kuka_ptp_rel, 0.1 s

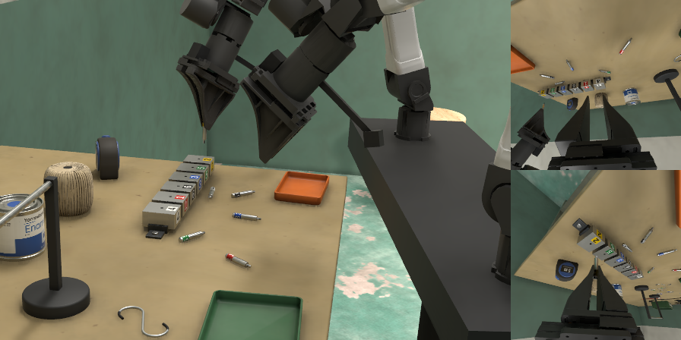R joints 12 15 107 29 78 -17, 456 -194 101, 42 30 -86, -54 84 2, 7. L joints 37 -4 123 23 100 12, 359 98 140, 58 -23 -78, 37 93 0, 23. Camera 419 1121 461, -4 -95 -32, -100 2 4

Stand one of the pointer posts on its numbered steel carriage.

R: PTP_REL {A1 -0.14, A2 1.07, A3 0.05, A4 -1.12, A5 0.03, A6 -0.32}
R: GRIP(0.0)
